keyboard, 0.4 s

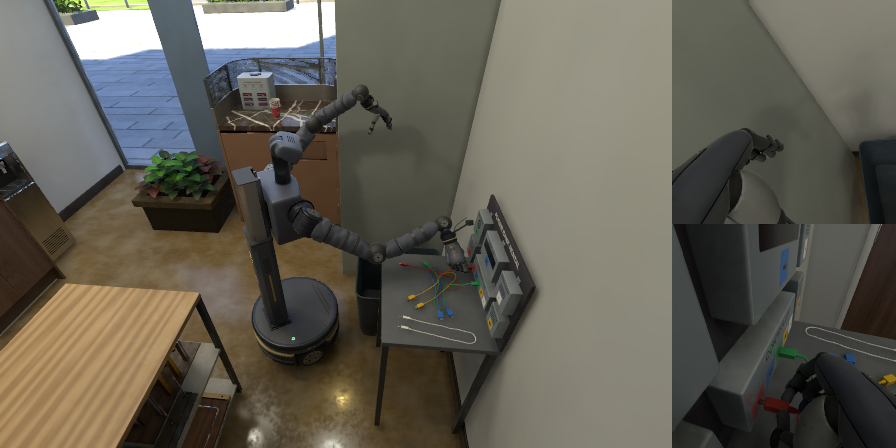R 526 1065 986, 52 85 -9, -16 0 -99, 2, tips 17 34 106, 18 57 109, 6 45 63, -10 43 56, -22 42 51. L 200 693 1606, 0 100 0, -90 0 -44, 96, tips 15 12 123, 21 -106 124, 4 -106 125, -13 -107 122, -28 -104 102. Base. Camera 1142, -2 63 78, 100 3 0

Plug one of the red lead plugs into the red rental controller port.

R> d5 r4 s1 k3 e1 l19 x2
